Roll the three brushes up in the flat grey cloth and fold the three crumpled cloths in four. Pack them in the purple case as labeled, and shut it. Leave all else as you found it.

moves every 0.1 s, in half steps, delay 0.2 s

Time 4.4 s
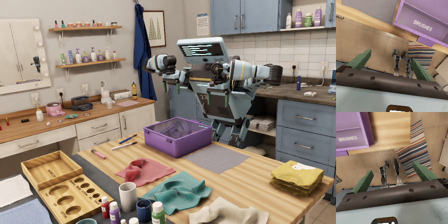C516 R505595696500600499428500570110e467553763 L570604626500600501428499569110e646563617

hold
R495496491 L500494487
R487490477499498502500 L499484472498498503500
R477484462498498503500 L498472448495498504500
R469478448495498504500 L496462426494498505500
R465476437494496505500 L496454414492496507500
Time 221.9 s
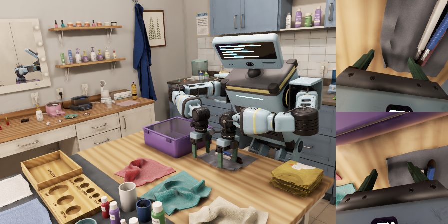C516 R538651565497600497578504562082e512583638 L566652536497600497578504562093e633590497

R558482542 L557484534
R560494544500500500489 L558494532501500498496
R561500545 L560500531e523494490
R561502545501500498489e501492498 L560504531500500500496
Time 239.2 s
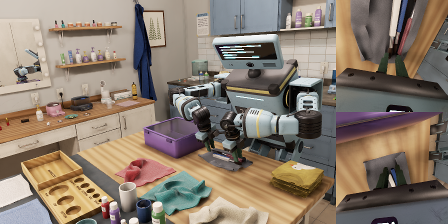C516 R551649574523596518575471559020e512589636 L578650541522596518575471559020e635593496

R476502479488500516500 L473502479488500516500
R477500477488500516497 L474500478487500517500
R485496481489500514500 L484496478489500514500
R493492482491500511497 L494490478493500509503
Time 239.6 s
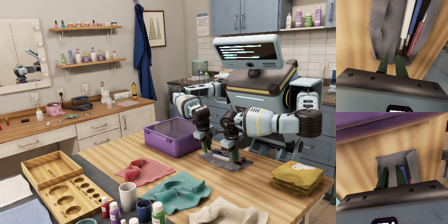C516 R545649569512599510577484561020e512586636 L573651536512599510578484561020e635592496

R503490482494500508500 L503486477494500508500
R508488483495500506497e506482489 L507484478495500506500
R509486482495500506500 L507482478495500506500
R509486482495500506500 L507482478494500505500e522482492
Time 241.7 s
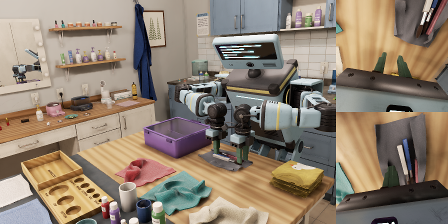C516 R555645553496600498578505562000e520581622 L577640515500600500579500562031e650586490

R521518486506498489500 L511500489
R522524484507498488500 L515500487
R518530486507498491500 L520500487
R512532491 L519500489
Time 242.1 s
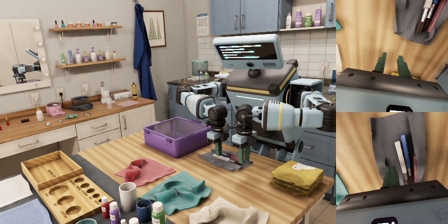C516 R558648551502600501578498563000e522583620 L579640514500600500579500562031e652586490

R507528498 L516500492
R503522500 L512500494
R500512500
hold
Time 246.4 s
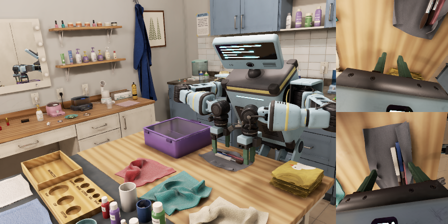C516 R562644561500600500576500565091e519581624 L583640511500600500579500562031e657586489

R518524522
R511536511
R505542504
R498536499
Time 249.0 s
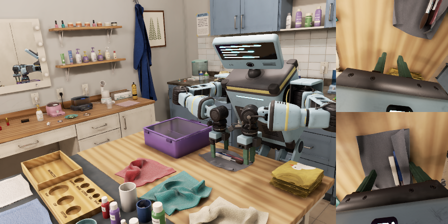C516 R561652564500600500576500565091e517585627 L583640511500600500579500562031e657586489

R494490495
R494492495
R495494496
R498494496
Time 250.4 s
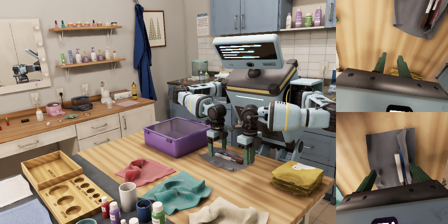C516 R558649561500600500576500565091e517584626 L583640511500600500579500562031e657586489

R492504491
R491504493
R491504493500502500500
R491504493
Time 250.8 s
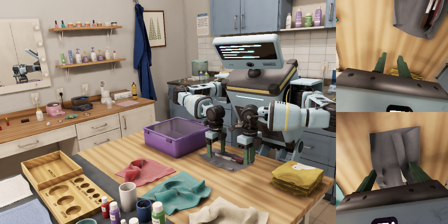C516 R556650560500600500576500565091e518584626 L583640511500600500579500562031e657586489

R491504493
R491504493
R491504493
R492502491
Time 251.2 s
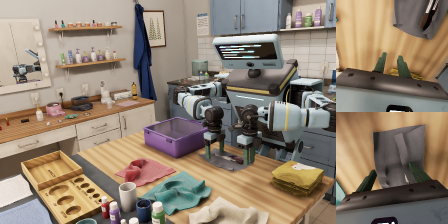C516 R554651558500600500577500564091e518585626 L583640511500600500579500562031e657586489

R490502490
R489502491
R491502493
R491502493
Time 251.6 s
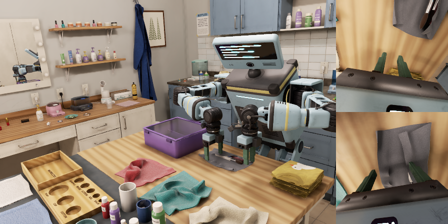C516 R552651556500600500577500564091e518586625 L583640511500600500579500562031e657586489

R491500493
R492500494
R495500494
hold
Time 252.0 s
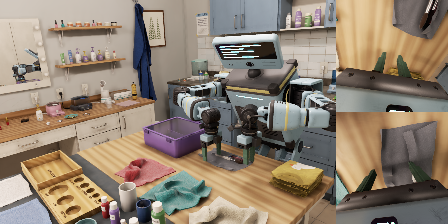C516 R549651554500600500577500564091e518586625 L583640511500600500579500562031e657586489

hold
hold
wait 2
R502500497500500500494
R507502491500502500482
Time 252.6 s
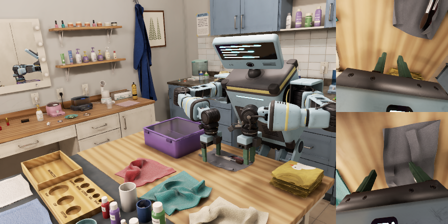C516 R549652554500600500577500564091e519586624 L583640511500600500579500562031e657586489

R512502484500506500500
R515502481500508500489
R509506482500508500500
R503510482500508500494
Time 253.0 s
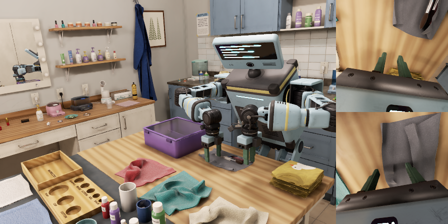C516 R551652551500600500579500561063e521587621 L583640511500600500579500562031e657586489

R494514485500508500500
R489516489500510500493
R486514492500508500500
R488508493500506500500
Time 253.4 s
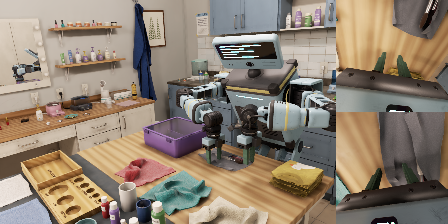C516 R551654548500600500582500557051e522588619 L583640511500600500579500562031e657586489

hold
hold
hold
R497500500500502500497
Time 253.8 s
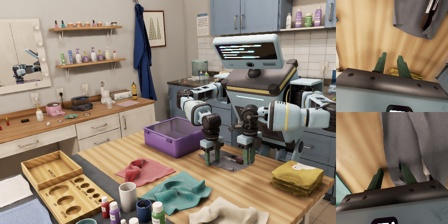C516 R549656547500600500584500554050e522589619 L583640511500600500579500562031e657586489

R494500498499502502493
R495496496
R495494496498500499495
R497492498
R496490499500500500492
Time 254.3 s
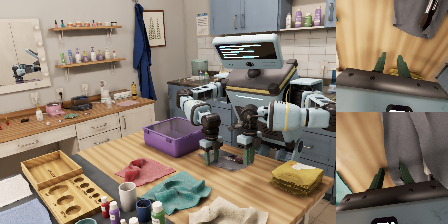C516 R548655547500600500585500553043e522589619 L583640511500600500579500562031e657586489

R495490496
R494494495500500500494
R495498496
R497500498
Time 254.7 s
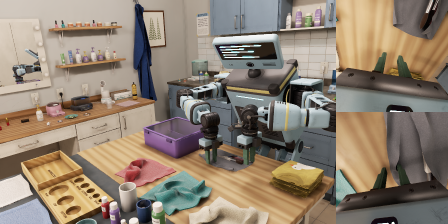C516 R547653546500600500585500553030e522588619 L583640511500600500579500562031e657586489

R498500499
hold
hold
R498500499
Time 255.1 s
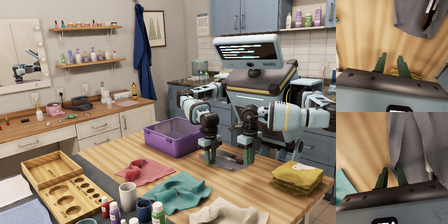C516 R546653545500600500585500553024e522588619 L583640511500600500579500562031e657586489

R495498496
R494496495
R494496495
R492498497
R491500495
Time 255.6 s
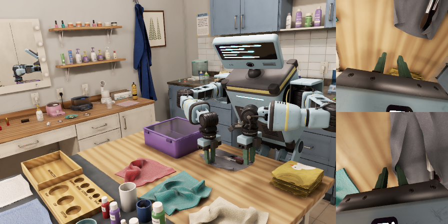C516 R545653545500600500585500553024e523588618 L583640511500600500579500562031e657586489

R491502495
R494502495
R494504495
R494506495
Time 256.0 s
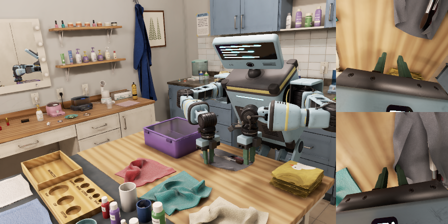C516 R543653544500600500585500553024e523588618 L583640511500600500579500562031e657586489

R494506495
hold
R498502499
hold
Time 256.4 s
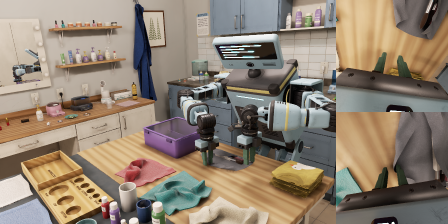C516 R542654543500600500585500553024e523589617 L583640511500600500579500562031e657586489

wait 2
R498500503502502501500
R495500506502504501500
R495502509500506500500
R493502512500508500500
R493504515500508500500
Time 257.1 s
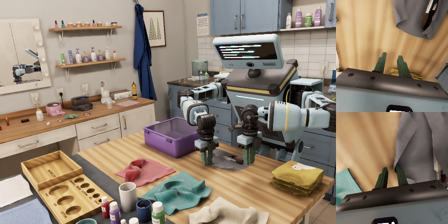C516 R542654543500600500586500552024e523589618 L583640511500600500579500562031e657586489

R492502514500510500500
R493502512500508500500
R495502514500506500500
R493502515500506500500
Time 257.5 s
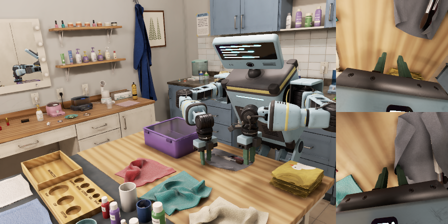C516 R540654546500600500589500546024e521589620 L583640511500600500579500562031e657586489

R492500514500506500500
R493500512500506500500
R493500512500506500500
R495500514500506500500
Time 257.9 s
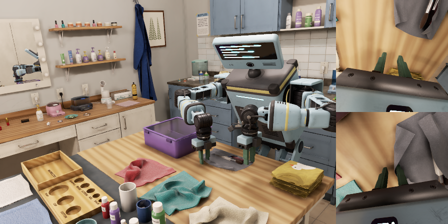C516 R539655549500600500591500542024e519589623 L583640511500600500579500562031e657586489

R495500514500506500500e494492508
R493500515
R493500515500502500500
R495500514500502500500
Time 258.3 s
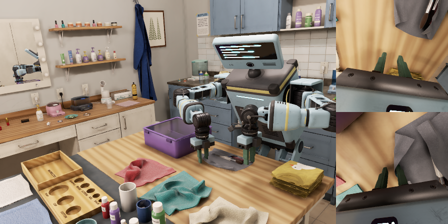C516 R538655552500600500593500538024e518588626 L583640511500600500579500562031e657586489

R495500514500502500500
R493500515500502500500
R493500515501502498500
R495500514501502498500
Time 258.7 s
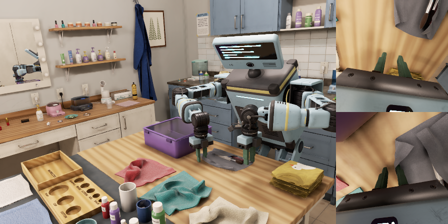C516 R536655555500600500593500536024e516587629 L583640511500600500579500562031e657586489

R495500514500502500500
R496500512
R498500509
hold
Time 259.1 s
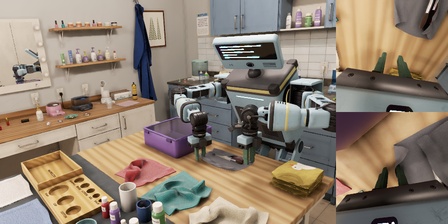C516 R535655558500600500594500535024e514587632 L583640511500600500579500562031e657586489

hold
hold
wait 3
R500500500500502500497
R500500500500502500496
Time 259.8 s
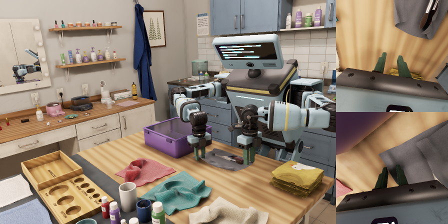C516 R535655559500600500594500535024e514587633 L583640511500600500579500562031e657586489

hold
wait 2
R500502497500496500500
R501502496500492500500
R502502494500488500503
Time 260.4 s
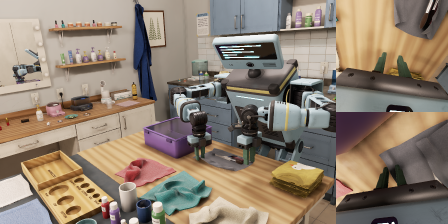C516 R535655559500600500594500534020e514587633 L583640511500600500579500562031e657586489

R503502492500484500500
R505502491502482501500
R505502491502482501500
R505502494500486500500
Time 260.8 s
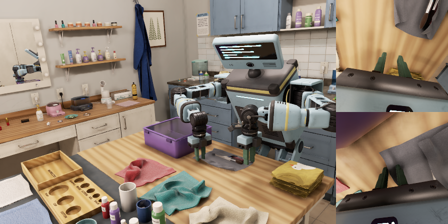C516 R535655558500600500591500542023e514588631 L583640511500600500579500562031e657586489

R502502497500492500500
R501500498500496500500
hold
R500500500
